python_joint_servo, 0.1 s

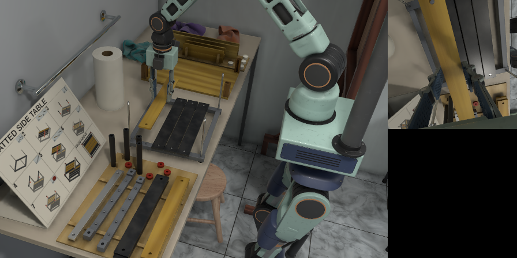R joints 14 42 1 98 0 40 77, 530 -115 172, -1 1 -100, -100 -1 1, 43. Torso joints 444. Camera 135 1094 1049, 17 -76 -63, -96 -27 7
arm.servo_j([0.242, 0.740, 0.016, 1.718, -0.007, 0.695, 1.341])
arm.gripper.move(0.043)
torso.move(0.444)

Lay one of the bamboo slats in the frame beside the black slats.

arm.servo_j([0.290, 0.838, 0.013, 1.631, -0.019, 0.674, 1.290])
arm.gripper.move(0.037)
